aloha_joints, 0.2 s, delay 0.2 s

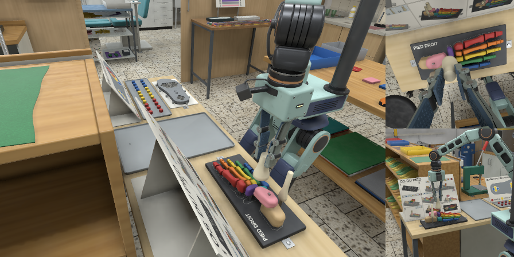R joints -34 33 12 86 -8 63 44, 427 367 1034, -1 -1 -100, 7 -100 1, 23. Torso joints 389. Base. Camera 764 697 1389, -34 -76 -55, -92 39 3
[-0.595, 0.568, 0.218, 1.509, -0.133, 1.092, 0.775, 0.16, 0.389, 0.000, 0.000, 0.000]

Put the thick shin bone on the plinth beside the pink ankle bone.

[-0.661, 0.654, 0.205, 1.384, -0.131, 1.121, 0.882, 0.00, 0.389, 0.000, 0.000, 0.000]
